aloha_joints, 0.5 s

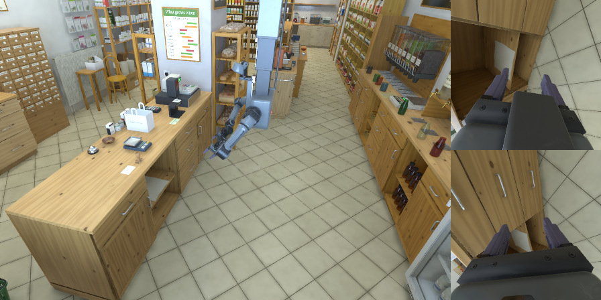R joints 55 40 -108 114 -9 -72 24, 432 -120 730, 66 -1 -75, -75 4 -66, 70. L joints 39 43 -94 114 16 -71 -10, 433 130 729, 66 1 -75, -75 -5 -66, 70. Torso joints 373. Base. Camera -181 2021 2050, 19 -82 -54, -97 -24 2
[0.676, 0.756, -1.647, 1.988, 0.288, -1.232, -0.168, 0.74, 0.967, 0.693, -1.882, 1.983, -0.153, -1.263, 0.425, 0.74, 0.373, 0.000, 0.000, 0.000]

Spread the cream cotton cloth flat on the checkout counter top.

[0.719, 0.747, -1.712, 1.993, 0.330, -1.226, -0.201, 0.74, 1.034, 0.692, -1.976, 1.994, -0.100, -1.255, 0.404, 0.74, 0.373, 0.000, 0.000, 0.000]
